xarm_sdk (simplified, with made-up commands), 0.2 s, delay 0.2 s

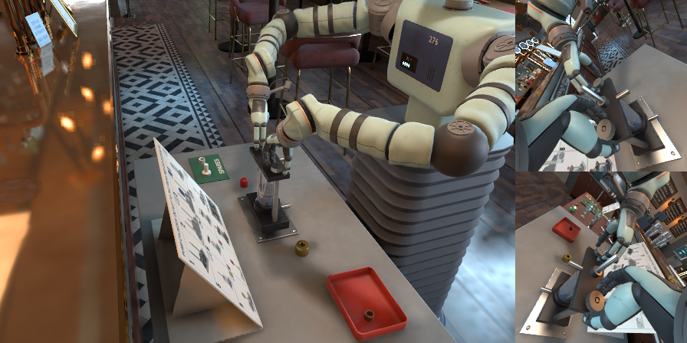R 481 -65 213, -1 -1 -100, 41 91 -1, 38, tips 13 14 105, 20 65 105, 6 65 105. L 479 62 212, 0 2 -100, -33 95 2, 38, tips 13 -14 105, 21 -64 106, 6 -65 106. Base. Camera 783 818 750, -26 -78 -56, -95 31 1
right.set_servo_cartesian([480.9, -64.8, 212.7, -179.2, -0.1, 156.1])
right.set_gripper_position(402)
right.move_thumb(13.0, 14.0, 104.6)
right.move_index(19.8, 64.7, 105.0)
right.move_middle(5.6, 64.6, 105.3)
left.set_servo_cartesian([479.0, 61.6, 212.5, 179.1, 0.3, -160.9])
left.set_gripper_position(399)
left.move_thumb(13.2, -14.2, 104.6)
left.move_index(20.5, -64.5, 105.5)
left.move_middle(5.6, -64.8, 105.7)
base.move(0.0, 0.0, 0.0)

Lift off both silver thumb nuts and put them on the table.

right.set_servo_cartesian([480.0, -63.2, 213.1, -179.8, 0.0, 108.0])
right.set_gripper_position(405)
right.move_thumb(12.8, 14.1, 104.6)
right.move_index(19.8, 64.8, 105.0)
right.move_middle(5.6, 64.3, 105.3)
left.set_servo_cartesian([479.4, 60.3, 212.9, 179.7, -0.2, -209.7])
left.set_gripper_position(397)
left.move_thumb(13.4, -14.2, 104.6)
left.move_middle(5.7, -65.0, 105.7)
base.move(0.0, 0.2, 0.0)
